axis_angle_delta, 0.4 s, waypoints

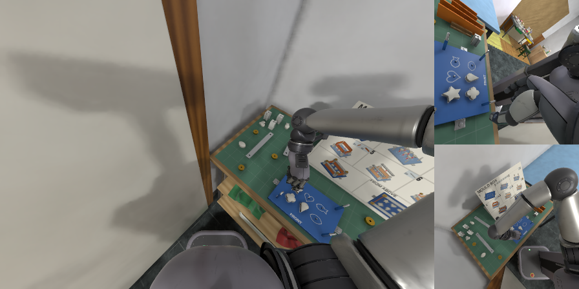R 310 -251 920, 0 1 -100, -100 4 0, 32, tips 13 9 104, 13 69 105, 5 36 62, -8 34 55. Base. Head 0 54. Camera 123 -2 1381, 58 0 -81, 0 -100 0

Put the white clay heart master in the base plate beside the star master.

position: 0.0 0.0 -2.5; rotation: 0.17 -0.99 0.03 0.1; gripper: 3.2; thumb: 0.0 -0.1 0.0; index: 0.0 0.0 0.0; middle: 0.0 0.0 0.0; ring: 0.0 0.0 0.0
base: 0.0 0.0 0.0
